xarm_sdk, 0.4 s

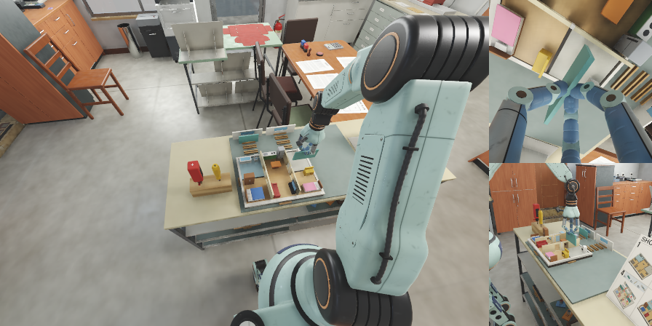R 466 -156 163, -1 -1 -100, 100 1 -1, 1, tips 0 -12 146, 4 4 145, -6 4 144. Base. Camera 38 198 774, 55 -9 -83, -17 -99 0
arm.set_servo_cartesian([465.9, -156.1, 163.4, -179.3, 0.7, 90.7])
arm.set_gripper_position(6)
arm.move_thumb(0.0, -11.9, 145.7)
arm.move_index(4.4, 4.2, 145.4)
arm.move_middle(-6.0, 4.3, 144.5)
base.move(0.0, 0.0, 0.0)

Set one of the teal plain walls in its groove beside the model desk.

arm.set_servo_cartesian([442.5, -159.8, 110.0, -178.4, 0.6, 90.7])
arm.set_gripper_position(87)
arm.move_thumb(0.0, 7.6, 133.9)
arm.move_index(-18.3, -10.8, 125.6)
arm.move_middle(15.0, -8.7, 127.5)
